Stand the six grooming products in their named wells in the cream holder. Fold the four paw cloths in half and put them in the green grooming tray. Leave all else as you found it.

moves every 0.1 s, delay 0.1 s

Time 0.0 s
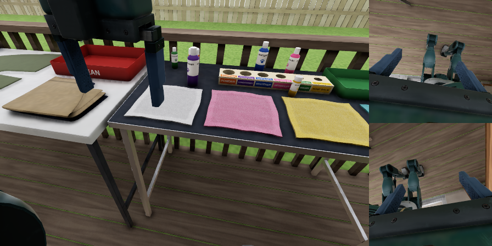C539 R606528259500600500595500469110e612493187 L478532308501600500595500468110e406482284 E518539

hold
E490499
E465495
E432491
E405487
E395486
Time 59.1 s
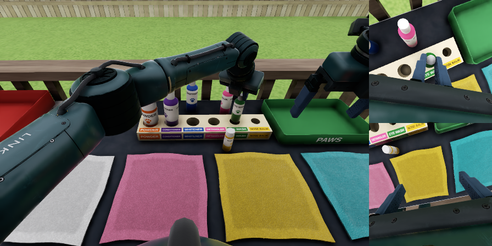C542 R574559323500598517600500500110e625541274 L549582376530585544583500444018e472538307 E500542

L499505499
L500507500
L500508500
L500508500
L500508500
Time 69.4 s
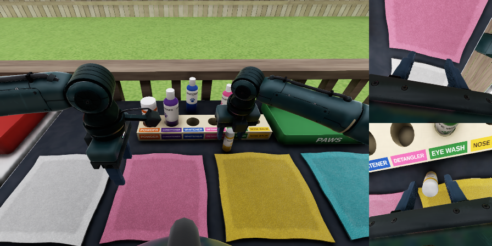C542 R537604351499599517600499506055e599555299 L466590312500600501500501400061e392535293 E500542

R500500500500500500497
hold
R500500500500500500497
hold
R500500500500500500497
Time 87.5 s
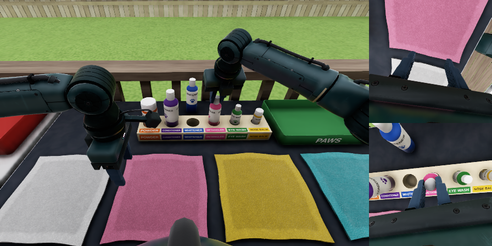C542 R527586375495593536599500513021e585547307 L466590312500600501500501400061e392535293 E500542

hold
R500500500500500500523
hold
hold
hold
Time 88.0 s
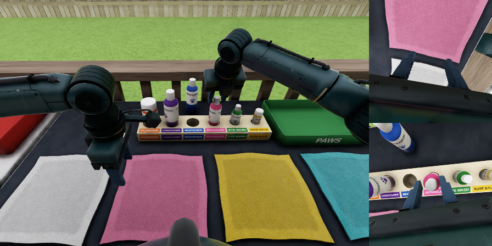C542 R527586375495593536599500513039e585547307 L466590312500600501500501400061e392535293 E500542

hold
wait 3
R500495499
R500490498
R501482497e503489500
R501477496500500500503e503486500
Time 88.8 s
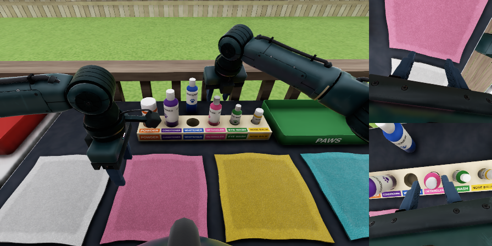C542 R527583374495593536599500514044e586546307 L466590312500600501500501400061e392535293 E500542

R498475498501500500500
R494478503502499501500
R489488513504498501500
R485495522505497501500
R483498525506497501500
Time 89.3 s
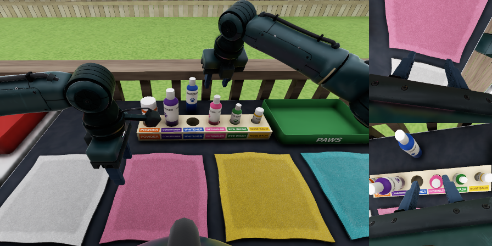C542 R524572377494592540599500516047e584540308 L466589312500600501500501400061e392535293 E500542

R482499527507497501503
R482499527507497501500
R482500527507497501500
R483501526507497501500
R484504524506497501500
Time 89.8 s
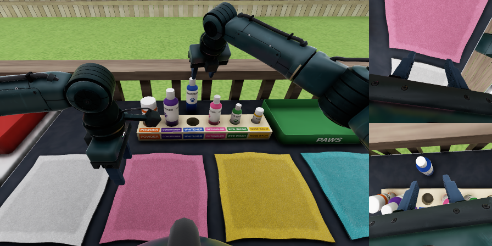C542 R514571392489586550598500521050e572539311 L466589312500600501500501400061e393535293 E500542

R487510519
R491513515502499500500
R495512510
R497508506
R499504503
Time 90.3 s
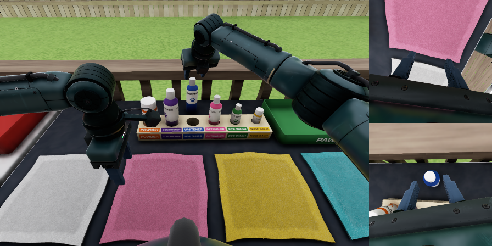C542 R508577401487584553597500524050e561541312 L466589312500600501500501400061e393535293 E500542

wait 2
R500500500
R500501500
R499503502
R499506503
R499509504
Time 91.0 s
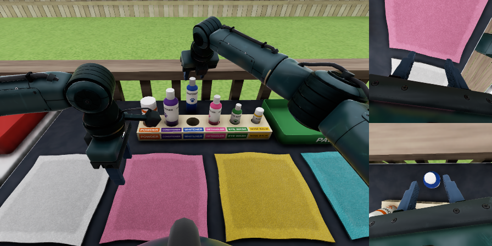C542 R508578402487584553597500524050e560542312 L466589312500600501500501400061e392535293 E500542

R499510505
R498510506
R498510506
R499509505499500500500
R499507503
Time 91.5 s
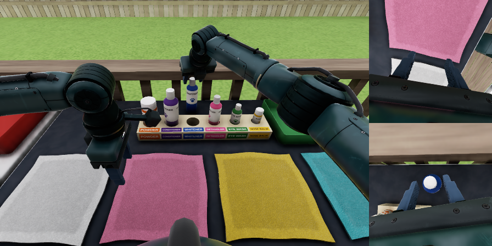C542 R507584405487584553597500524050e555544312 L466589312500600501500501400061e393535293 E500542

R499503502
hold
R500500500
hold
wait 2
R500500500500500500494
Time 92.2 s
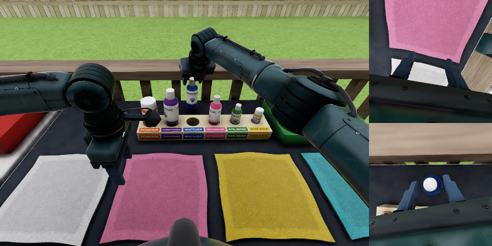C542 R507585405487584553597500524050e552544312 L466589312500600501500501400061e392535293 E500542

hold
R500500500500500500494
R500500500500500500494
R500500500500500500494
R500500500500500500494
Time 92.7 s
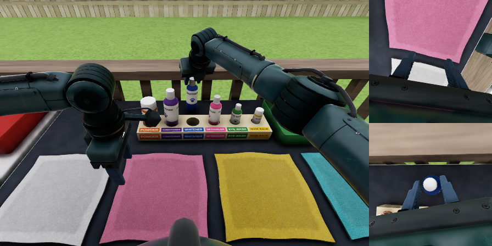C542 R507585405487584553597500524035e553544312 L466589312500600501500501400061e392535293 E500542

R500500500500500500494
R500500500500500500494
R500500500500500500494
R500500500500500500494
hold
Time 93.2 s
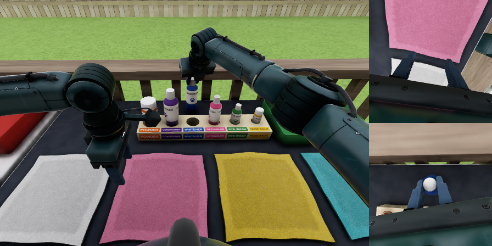C542 R507585405487584553597500524024e553544312 L466589312500600501500501400061e392535293 E500542

hold
R500500500500500500494
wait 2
R500497500
R500493499
R500486499
R500481499
R500476498
R500475497e505486501
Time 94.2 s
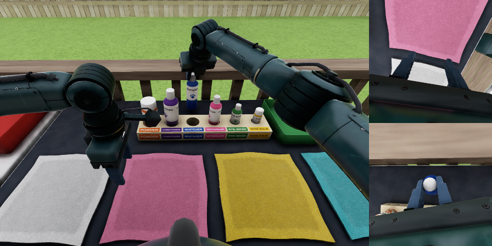C542 R507579405487584552597500524024e553542312 L466589312500600501500501400061e392535293 E500542

R500477496501501500500e505487501
R499480494e507492500
R500486488e515496501
R500492482500501501500
R500498478
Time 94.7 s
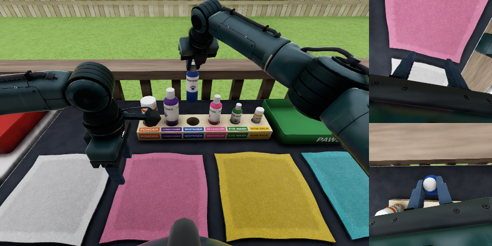C542 R507568400488584553597500523024e557536312 L466589312500600501500501400061e393535293 E500542

R500500476500501500500
R500500475500501500500
R500500475500501500500
R500500475500502500500
R500500476
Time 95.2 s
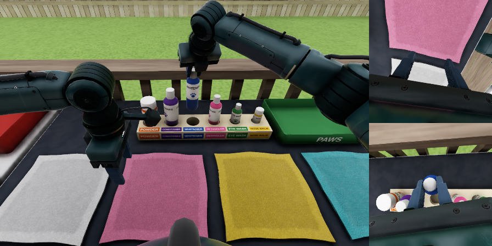C542 R507568387489583554598500520024e570538311 L466589312500600501500501400061e392535293 E500542

R500501478499501500500
R500503480e510501498
R500506484500501500500e509501498
R499508488e507503498
R500508493
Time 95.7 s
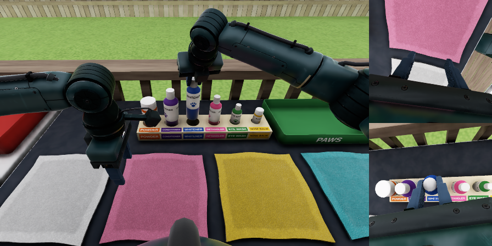C542 R507571376490584554598500518024e576540310 L466589312500600501500501400061e392535293 E500542

R500505497
R500503499
hold
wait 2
R501500500
R501502500
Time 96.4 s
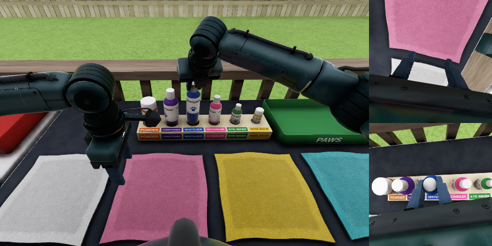C542 R507573375490584554598500518024e578542310 L466589312500600501500501400061e392535293 E500542

R501505500
R501506500
R500507500
R500508499
R500508499
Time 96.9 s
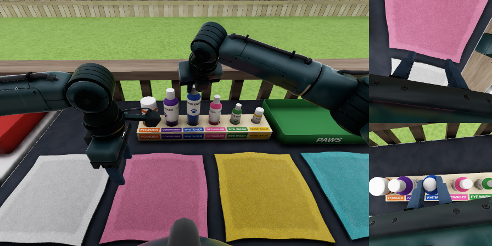C542 R508576375490584554598500518024e578543310 L466589312500600501500501400061e392535293 E500542

R501507500
R500508500
R500508500
R500507500
R500506500
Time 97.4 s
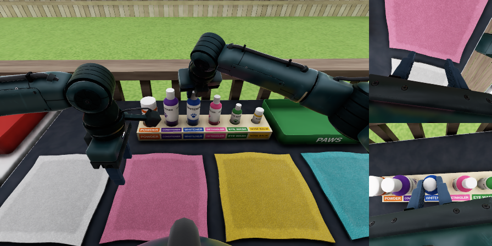C542 R508580375490584554598500518024e578546309 L466589312500600501500501400061e392535293 E500542

R500505500
R500503500
hold
hold
R500500500500499500522
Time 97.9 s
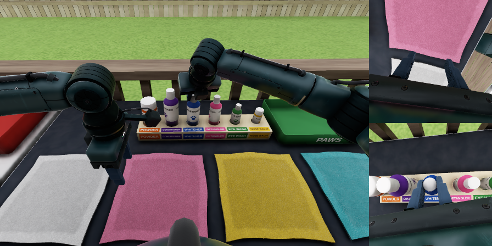C542 R508583375490584554598500518024e578547309 L466589312500600501500501400061e392535293 E500542

hold
hold
hold
hold
hold
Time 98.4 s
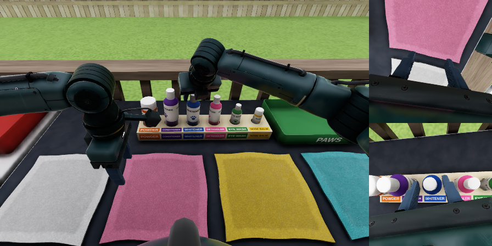C542 R508583375490584554598500519046e579547309 L466589312500600501500501400061e392535293 E500542

R501497498
R501493496
R501488494500501500500
R501485493
R501480490
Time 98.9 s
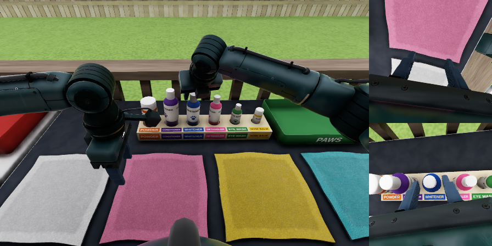C542 R508580373490584554598500518046e579546309 L466589312500600501500501400061e392535293 E500542

R502477488499499500500e504486500
R503481485498497498500e506486499
R504487483497494497503
R504495481496491495500
R505502480495489493506
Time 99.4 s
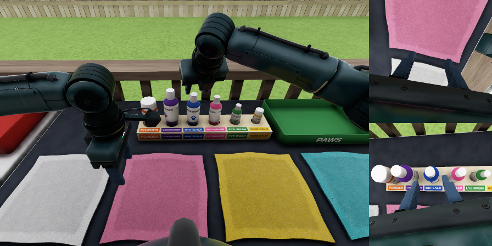C542 R510570366490585551597498523046e583540308 L466589312500600501500501400061e393535293 E500542

R505505480495488493500
R505506479494487493508
R505506479494487493500
R506506480494487493500
R506505479494487493500
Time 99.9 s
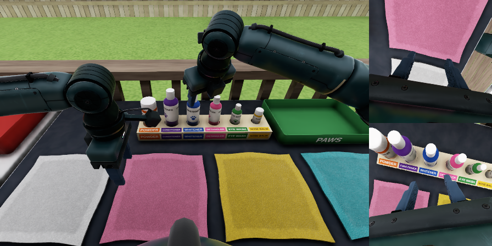C542 R512572355491591541589489545054e586540307 L466590312500600501500501400061e392535293 E500542

R506505479494487493504
R506505480495488493500
R506506480495488493500
R504506479494487493500
R503506479494487494504e502497500
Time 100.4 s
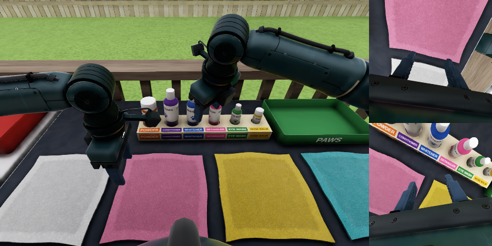C542 R516575344494595529573484566058e589539306 L466590312500600501500501400061e392535293 E500542

R499508480495487495500e500498500
R495510480495486496500
R491512480495485497500
R490513480495485498503
R490513479495486498500
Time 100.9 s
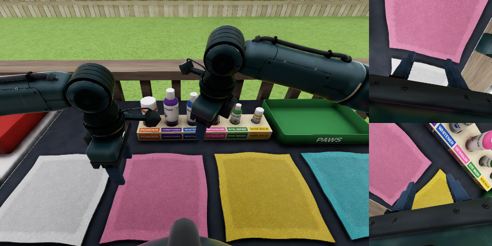C542 R515580332497598519551485585062e589540306 L466589312500600501500501400061e392535293 E500542

R490512479495486498500
R491512480495486498500
R491512480495486498503
R491511481495486498500
R492511483495487498500
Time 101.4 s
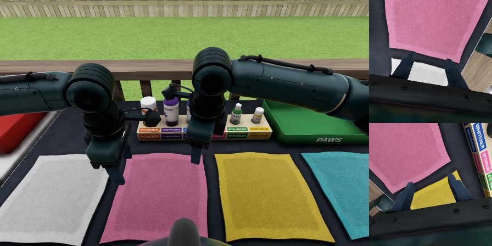C542 R509587321497600509526492596068e585543307 L466589312500600501500501400061e392535293 E500542

R493510485496489498500
R494508486497490498500
R495506488498492499500
R496505491498494499503
R497504494498496499500
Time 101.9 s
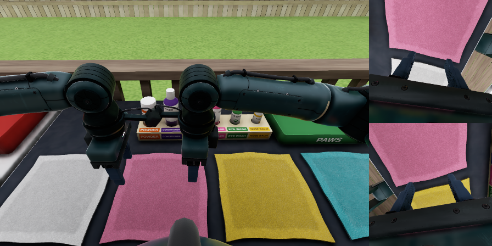C542 R506591313499600502506498600068e581546308 L466589312500600501500501400061e393535293 E500542

R498503496499497500500
hold
hold
hold
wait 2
R498508500 L500510500500500500503
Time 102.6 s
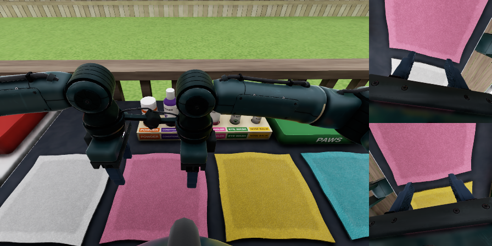C542 R505593311500600500501500600071e580547309 L466589312500600501500501400061e392535293 E500542

R496517499 L501520501500501500506
R495521499499500499500 L501524501
R496520499 L501524501
R496520499 L502524501499500500500e504507503
R497520500e498507499 L502524501499500500504e503507504
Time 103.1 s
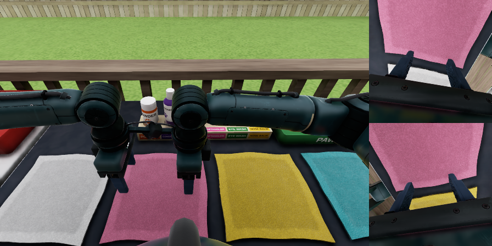C542 R503601311500600499501501600071e578551309 L466599312500600500499500400067e393540294 E500542

R497521500 L501523501
R498522499 L500523500
R499523499 L500524500
R500522500 L501522501
R500516500 L500516500
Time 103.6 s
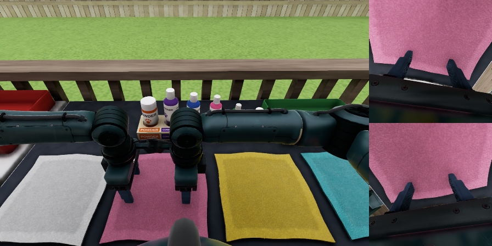C542 R502612310500600499501501600071e577557308 L467612312500600499499499400071e395545295 E500542

R500509500 L500510500
R500505500 L500505500
R500504500 L500503500
R500503500500500500497 L500502500
R500503500500500500496 L500502500
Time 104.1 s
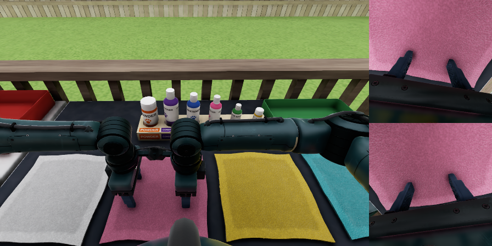C542 R502618310500600499501501600071e577559307 L467618312500600500499500400071e395548295 E500542

R500502500500500500509
hold
hold
hold
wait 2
R500502500500500500495 L500502500500501500494
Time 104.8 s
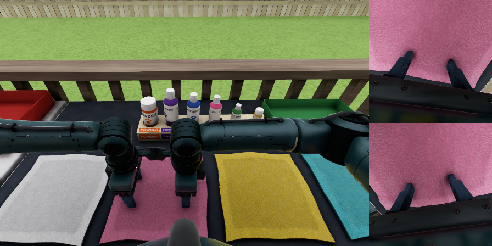C542 R502618311500600500501500600069e577559307 L467618313500600500499500400071e395548295 E500542

hold
hold
hold
R501502500500500500495 L500502500500500500495
hold
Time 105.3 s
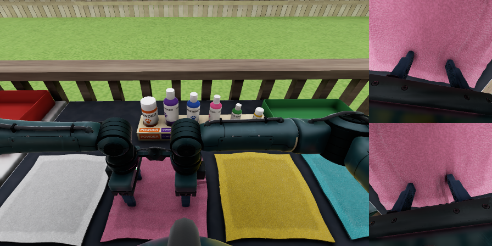C542 R502618310500600500501500600061e577559307 L467618313500600500498500400061e395548295 E500542

hold
R501503500500500499494 L499502500499500500494
hold
hold
R500502500500500500495 L500502499500500501495
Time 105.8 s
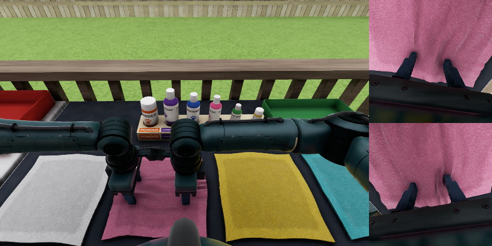C542 R502618310500600500501500600055e577559307 L467618313500600500498500400055e395548295 E500542

hold
hold
R501502501500501500494 L500502500499500500494
hold
hold
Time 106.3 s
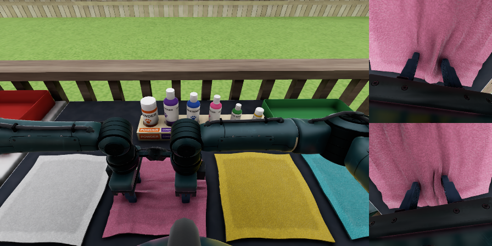C542 R502618310500600500501500600045e577559307 L467618313500600500498500400045e395548295 E500542

hold
R500503500500500500495 L499502500500500500495
hold
R501502500
R501502501500500499494 L499502499500500500495
hold
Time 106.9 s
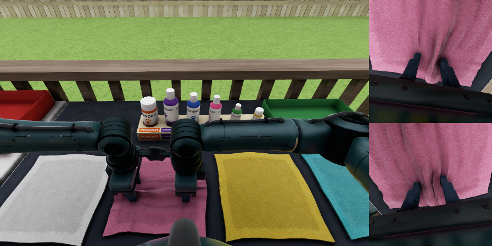C542 R502618310500600500501500600040e577559307 L467618313500600500498500400040e395548295 E500542

L500502500499499500497
hold
L499502500500500500500
R500502500500500500495 L499502500500500500497
hold
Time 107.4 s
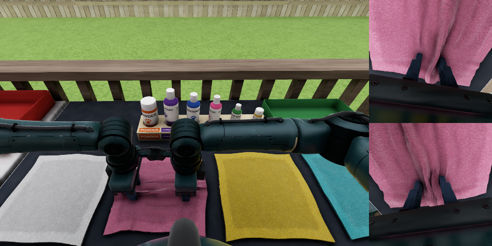C542 R502618310500600500501500600035e577559307 L467618313500600500499500400033e395548295 E500542

hold
R500503500500500500497
R500503500500500500494 L500502500500500500494
hold
R501502501
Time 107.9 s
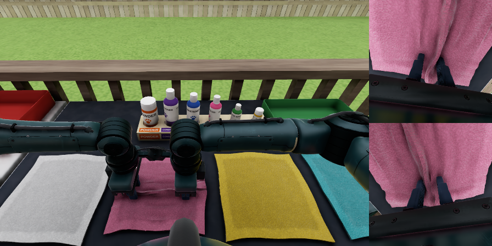C542 R501618310500600500501500600025e577559307 L467618313500600500499500400025e395548295 E500542

hold
hold
R501503500500500500494 L500502500500500500495
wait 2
R501502501500501499495 L499502500500500500494
hold
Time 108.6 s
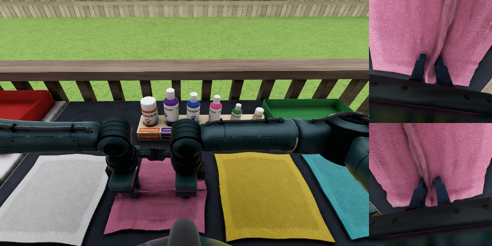C542 R502618310500600500501500600020e577559307 L467618313500600500499500400021e395548295 E500542

R501503501500500500500
hold
hold
R501503500500500499494 L499502501500500501495
hold
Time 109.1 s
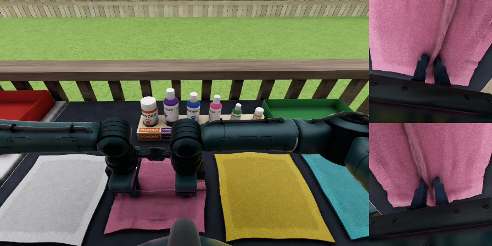C542 R501618310500600500501500600016e577559307 L467618313500600500498500400016e395548295 E500542

hold
R501502501500500500496 L500502501500500500496
hold
L499502502
R501503501500501499497 L499502502500500500497
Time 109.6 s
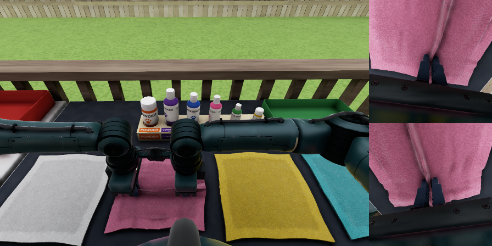C542 R501618310500600500500500600008e577559307 L467618312500600500498500400007e395548295 E500542

hold
hold
hold
R501500500 L499499502
R501497500 L499496502500499500504
R501492501 L499492502
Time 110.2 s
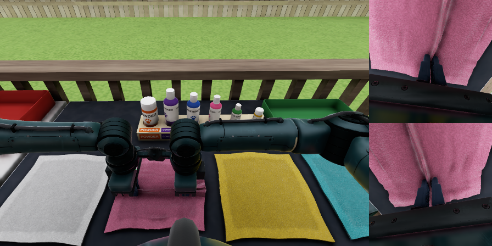C542 R501617310500600500501500600007e577559307 L467618312500600500498500400005e395548295 E500542

R501487501500500500500 L500487500
R501483500 L500483500
R501481500 L499481500
R500481500 L499481500500500501500
R500481500 L500481500
